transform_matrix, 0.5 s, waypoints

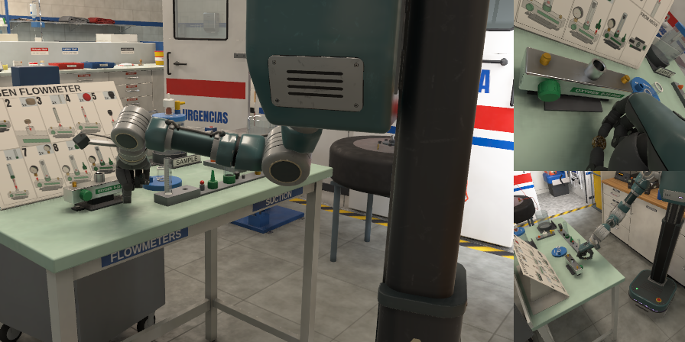R 571 -309 22, 2 -3 -100, 59 -81 4, 5, tips 18 32 106, 18 60 108, 6 44 67, -10 41 61, -21 40 55. Base. Camera -106 652 395, 34 -91 -25, -94 -35 2
matrix: 0.809 0.588 0.019 0.571 0.588 -0.808 -0.030 -0.309 -0.002 0.036 -0.999 0.022; gripper: 0.005; thumb: 0.018 0.032 0.106; index: 0.018 0.060 0.108; middle: 0.006 0.044 0.067; ring: -0.010 0.041 0.061; little: -0.021 0.040 0.055
base: 0.000 0.000 0.000

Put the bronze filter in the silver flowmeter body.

matrix: 0.714 0.699 0.021 0.643 0.700 -0.714 -0.026 -0.328 -0.004 0.033 -0.999 0.083; gripper: 0.002; thumb: 0.018 0.033 0.105; index: 0.018 0.057 0.106; ring: -0.010 0.041 0.059
base: 0.000 0.000 0.001
